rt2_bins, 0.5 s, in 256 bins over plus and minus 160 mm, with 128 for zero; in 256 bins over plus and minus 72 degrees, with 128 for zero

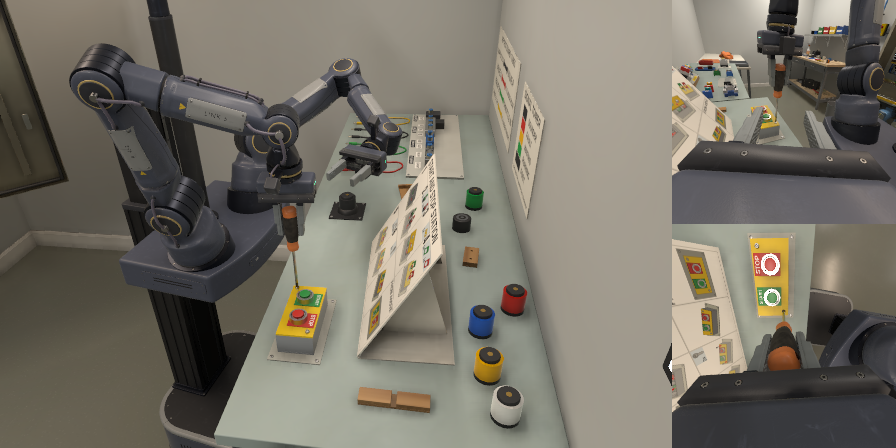R 347 -207 212, 0 0 -100, -97 -25 0, 32. L 386 12 229, -25 -97 -8, -97 25 0, 56. Base. Camera 757 -1015 769, -31 80 -52, 94 33 -4

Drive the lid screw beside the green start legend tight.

0 130 128 128 127 127 38 255 128 128 128 128 128 128 125 128 128 128
